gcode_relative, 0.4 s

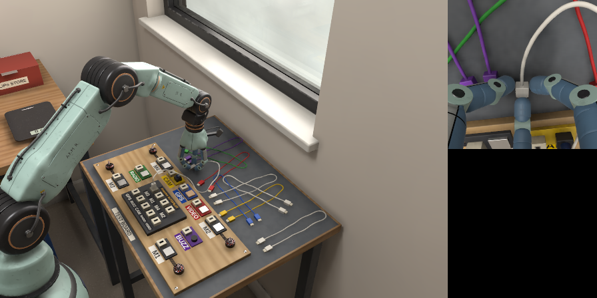R 554 -17 18, -7 4 -100, -87 -49 4, 18, tips 0 -17 147, 15 9 146, -14 8 146. Base. Camera -279 -744 934, 64 46 -61, 58 -81 0

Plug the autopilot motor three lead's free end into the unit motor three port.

G91 G1 X4.5 Y-1.8 Z3.6 A0.0 B0.0 C0.0 S20.2
M100 (thumb) 0.0 -1.1 0.0
M100 (index) 0.7 1.0 -0.1
M100 (middle) -3.1 2.2 0.0
